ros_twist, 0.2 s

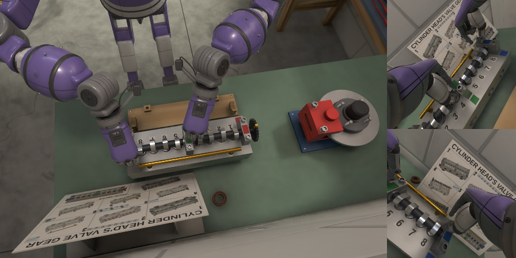R 623 -59 162, 0 0 -100, 99 15 0, 10, tips 14 29 125, 15 63 125, 7 43 74, -10 40 66. L 580 116 162, 0 0 -100, -90 44 0, 10, tips 16 -29 125, 15 -64 125, 6 -43 74, -10 -40 66. Base. Camera 844 51 868, -35 9 -93, 19 98 3

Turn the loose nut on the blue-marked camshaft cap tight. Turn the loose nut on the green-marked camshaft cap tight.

right_twist: {linear: {x: -0.047, y: -0.071, z: -0.001}, angular: {x: 0.00, y: 0.00, z: 0.00}}
right_gripper: {position: 0.008}
right_thumb: {thumb_x: 0.000, thumb_y: 0.000, thumb_z: 0.000}
right_index: {index_x: 0.000, index_y: 0.000, index_z: 0.000}
right_middle: {middle_x: 0.000, middle_y: 0.000, middle_z: 0.000}
right_ring: {ring_x: 0.000, ring_y: 0.000, ring_z: 0.000}
left_twist: {linear: {x: -0.076, y: -0.034, z: -0.001}, angular: {x: 0.00, y: 0.00, z: 0.00}}
left_gripper: {position: 0.008}
left_thumb: {thumb_x: -0.006, thumb_y: 0.000, thumb_z: 0.001}
left_index: {index_x: 0.000, index_y: 0.000, index_z: 0.000}
left_middle: {middle_x: 0.000, middle_y: 0.000, middle_z: 0.000}
left_ring: {ring_x: 0.000, ring_y: 0.000, ring_z: 0.000}
cmd_vel: {linear: {x: 0.000, y: 0.001}, angular: {z: 0.00}}
